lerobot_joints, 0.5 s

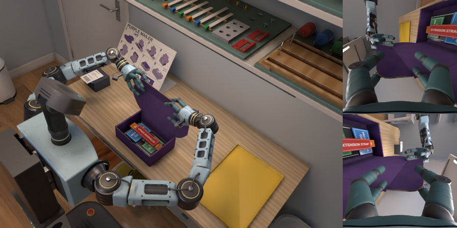R joints 88 54 -81 87 -29 62 110, 528 -99 1060, 1 94 -34, 0 34 94, 59, tips 19 -38 131, 19 38 131, -19 38 131, -19 -38 131. L joints 74 50 -60 86 -43 68 118, 529 93 1061, 0 -94 -35, 1 35 -94, 60, tips 19 38 131, 19 -38 131, -19 -39 131, -19 37 131. Torso joints 608. Base. Camera -202 -689 2031, 53 43 -73, 69 -72 8
{"right_j1.pos": 88.3, "right_j2.pos": 54.4, "right_j3.pos": -80.6, "right_j4.pos": 86.8, "right_j5.pos": -28.8, "right_j6.pos": 62.5, "right_j7.pos": 110.2, "right_grip.pos": 53, "right_thumb_x.pos": 18.7, "right_thumb_y.pos": -37.6, "right_thumb_z.pos": 131.3, "right_index_x.pos": 18.6, "right_index_y.pos": 37.6, "right_index_z.pos": 131.2, "right_middle_x.pos": -18.6, "right_middle_y.pos": 38.2, "right_middle_z.pos": 131.2, "right_ring_x.pos": -18.6, "right_ring_y.pos": -37.9, "right_ring_z.pos": 131.3, "left_j1.pos": 73.8, "left_j2.pos": 49.8, "left_j3.pos": -59.5, "left_j4.pos": 85.9, "left_j5.pos": -42.8, "left_j6.pos": 68.1, "left_j7.pos": 118.2, "left_grip.pos": 54, "left_thumb_x.pos": 18.8, "left_thumb_y.pos": 37.7, "left_thumb_z.pos": 131.1, "left_index_x.pos": 18.6, "left_index_y.pos": -38.4, "left_index_z.pos": 131.2, "left_middle_x.pos": -18.6, "left_middle_y.pos": -38.9, "left_middle_z.pos": 130.8, "left_ring_x.pos": -18.6, "left_ring_y.pos": 37.1, "left_ring_z.pos": 130.9, "t1.pos": 607.6, "forward.pos": 0.0, "left.pos": 0.0, "turn_left.pos": 0.0}

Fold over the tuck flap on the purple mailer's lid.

{"right_j1.pos": 80.7, "right_j2.pos": 62.3, "right_j3.pos": -76.4, "right_j4.pos": 100.1, "right_j5.pos": -33.1, "right_j6.pos": 49.2, "right_j7.pos": 88.1, "right_grip.pos": 53, "right_thumb_x.pos": 18.7, "right_thumb_y.pos": -37.8, "right_thumb_z.pos": 131.3, "right_index_x.pos": 18.6, "right_index_y.pos": 37.9, "right_index_z.pos": 131.2, "right_middle_x.pos": -18.6, "right_middle_y.pos": 38.5, "right_middle_z.pos": 131.3, "right_ring_x.pos": -18.6, "right_ring_y.pos": -38.5, "right_ring_z.pos": 131.3, "left_j1.pos": 64.1, "left_j2.pos": 57.1, "left_j3.pos": -54.7, "left_j4.pos": 99.2, "left_j5.pos": -46.7, "left_j6.pos": 55.4, "left_j7.pos": 96.4, "left_grip.pos": 54, "left_thumb_x.pos": 18.8, "left_thumb_y.pos": 37.6, "left_thumb_z.pos": 131.1, "left_index_x.pos": 18.6, "left_index_y.pos": -38.4, "left_index_z.pos": 131.1, "left_middle_x.pos": -18.6, "left_middle_y.pos": -37.4, "left_middle_z.pos": 131.4, "left_ring_x.pos": -18.6, "left_ring_y.pos": 38.6, "left_ring_z.pos": 130.9, "t1.pos": 607.4, "forward.pos": 0.1, "left.pos": 0.0, "turn_left.pos": 0.0}
